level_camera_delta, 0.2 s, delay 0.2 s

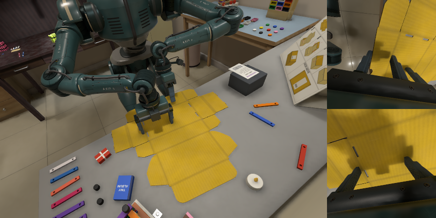R -93 478 374, 1 100 -2, 94 0 33, 110. L -33 469 523, 11 96 -27, 35 -29 -89, 46. Base. Camera 1198, -10 72 69, 99 14 0

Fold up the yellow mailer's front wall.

R498519503501499503501 L515468459492499497498 B500500500
